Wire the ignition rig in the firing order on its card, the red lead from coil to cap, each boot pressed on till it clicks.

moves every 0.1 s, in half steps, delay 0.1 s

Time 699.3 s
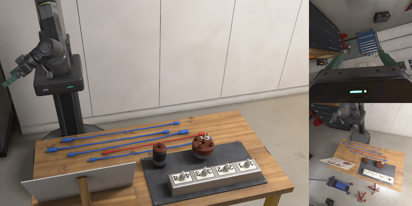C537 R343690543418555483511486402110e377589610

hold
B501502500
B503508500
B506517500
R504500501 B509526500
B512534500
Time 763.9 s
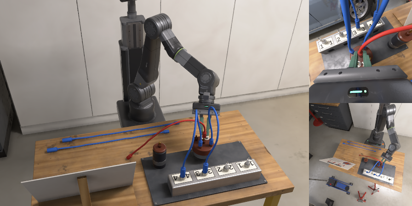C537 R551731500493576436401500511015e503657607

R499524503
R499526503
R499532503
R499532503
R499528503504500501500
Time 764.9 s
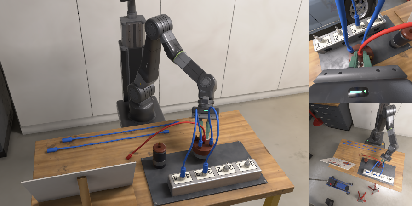C537 R551736500493575435401500511015e504657606

hold
hold
R498498501500500500500
hold
hold
hold
R499498503500500500511
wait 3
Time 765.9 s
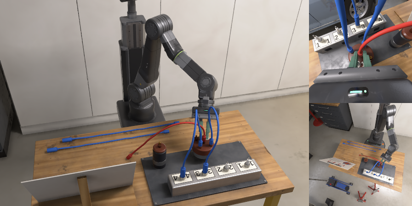C537 R551736500493576435401500511015e504657606

hold
hold
R499496504
R501484515502500499500
R495472529503498501500
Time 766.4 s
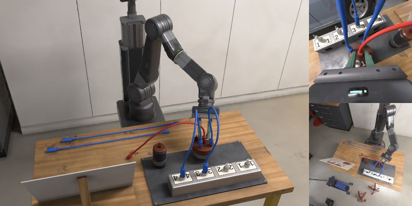C537 R551734501493576435401500511026e503657607

R479460540502494506500
R456464540502490512500
R425484527502484518500
R401506513504478524500
R392516506504474526500
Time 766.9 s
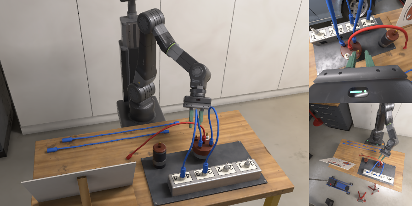C537 R536729509491576436401487498026e492654617

R392520504504474526509
R393522501502474527500
R394522499503474528519
R394522499505474528500
R395520501504474526514
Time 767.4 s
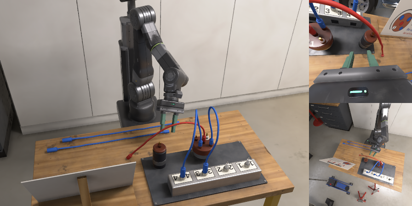C537 R508735509488576436411463473045e484653624

R395520501502474527500
R395520501502474527500
R399520499502474527500
R413520497502478525500
R439520495501486516500
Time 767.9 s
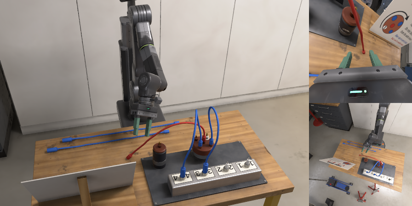C537 R483740509486575435429447454054e482652627

R466516492501494508503
R487508494501498504500
hold
hold
R500498500498500501503
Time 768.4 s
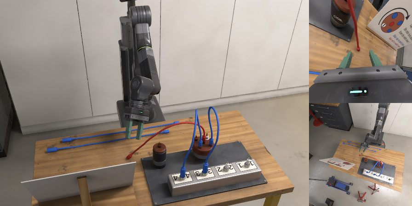C537 R476743508485575435435443450057e482653624

hold
R500500500500500500500
hold
hold
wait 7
R496508495503498501474
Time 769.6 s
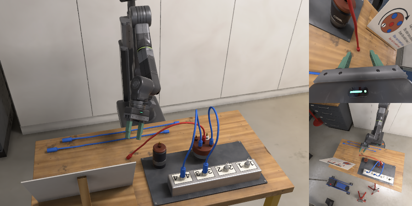C537 R476743508485574435435443450057e482653624

R491516490507494502500
R488520489515488501500
R486522490522480503500
R486526488527474504500
R485532486531470505500
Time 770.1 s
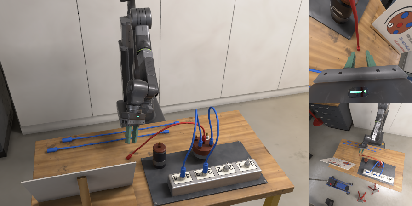C537 R474748505491582443443449436031e483653618

R483532487537466505500
R481532487539464504500
R491536484533472504500
R505540482524480503500
R512534486
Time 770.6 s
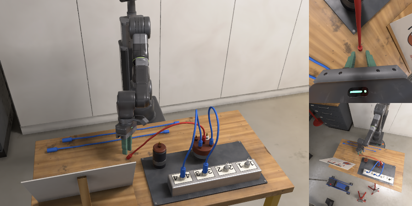C537 R470757501500595470466472410031e483656600

R512522492
R508510498500500500500
hold
hold
hold
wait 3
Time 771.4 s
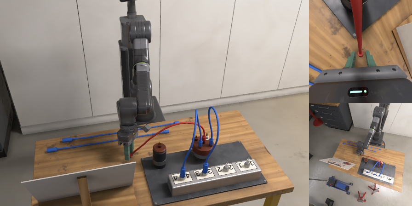C537 R472762499501596473468475409031e483658594

R501498502500500500469
hold
hold
hold
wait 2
R500490500
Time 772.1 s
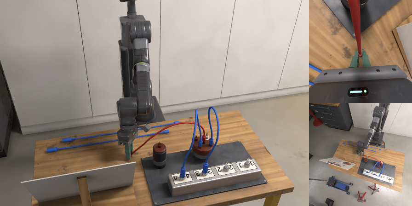C537 R472761499501596473468475409010e483658594

R500474500
R508454499494506496500
R520434498490516489500
R534430495485526480500
R544438492481536473500
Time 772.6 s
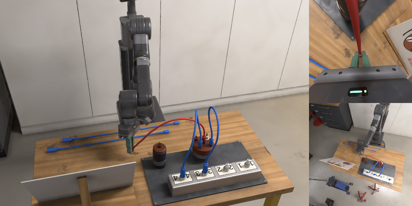C537 R475750498504595468459472413010e483657599

R549446490479540469500
R551446490479542469500
R553444489483542468500
R553442489486540469500
R553442489488540468500
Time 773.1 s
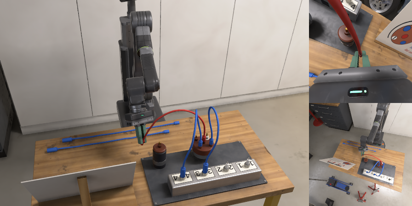C537 R489735495513585449423476440010e484654611

R554442491489540468500
R554448486492538469500
R553460481493534471500
R542482480495526478500
R525504481496514489500
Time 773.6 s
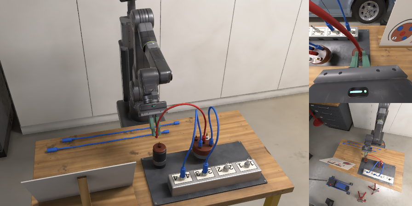C537 R504723490515576437404498474010e485653616

R512514486
R504510492499502498500
hold
hold
R499498503
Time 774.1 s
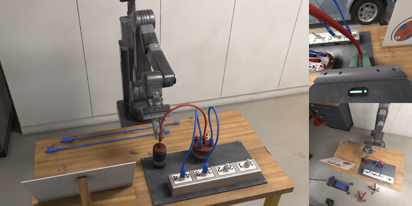C537 R505725488515575436403500476013e486654613

hold
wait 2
R499502503501498497500
R497506503
R496514501501500497500
R501520502
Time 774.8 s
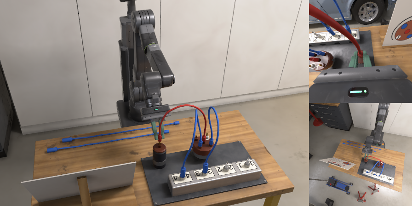C537 R505726488517575436403501476015e486654614

R501524502
R501526502
R499532504
R499532504
hold
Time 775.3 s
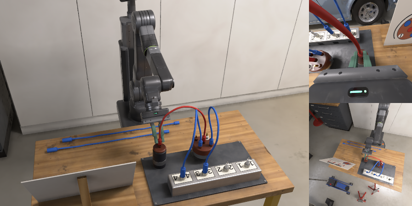C537 R505731488517574435403501476015e486654612

hold
R499512504
R499502504
R499500504
hold
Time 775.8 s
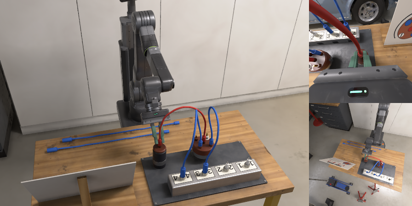C537 R505731488517575436403501476015e486654612

hold
R499498503500500500500
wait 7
R499498503500500500511
hold
hold
hold
R499496504
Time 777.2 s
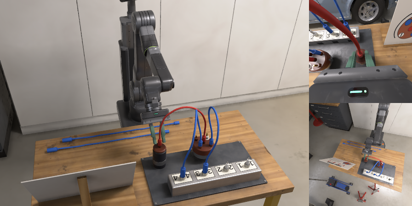C537 R505731488517575436403501476026e486654612

R498486513
R494474527501502497500
R492466547508506491500
R491470557515514482500
R498492558526524469500
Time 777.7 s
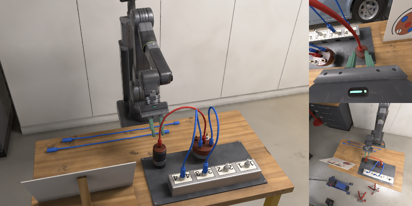C537 R503725495518576438402507479026e484653618

R505516553535530459500
R508528550539534458500
R509532548541534459500
R509532548541534459500
R510530549544534460505
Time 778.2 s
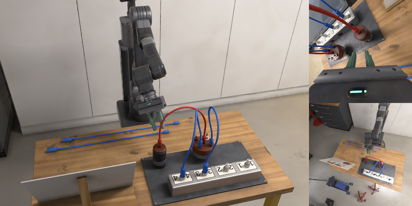C537 R505730509533584457411542516026e482653623

R510528549545534464500
R510528549548534466511
R510528549550532467500
R508528552551530469516
R508526550552530473500
